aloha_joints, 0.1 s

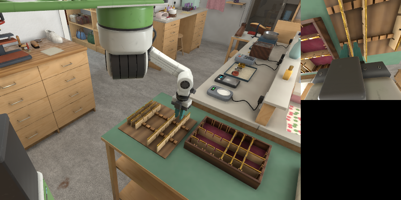R joints -73 82 120 103 -73 -63 118, 682 145 934, 0 0 -100, -42 91 0, 18. Torso joints 589. Base. Camera 151 -481 1616, 39 71 -59, 89 -45 4
[-1.275, 1.423, 2.100, 1.804, -1.272, -1.102, 2.061, 0.19, 0.589, 0.000, 0.000, 0.000]

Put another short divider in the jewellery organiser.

[-1.431, 1.441, 2.122, 1.858, -1.201, -1.060, 2.135, 0.19, 0.590, 0.000, 0.000, 0.000]
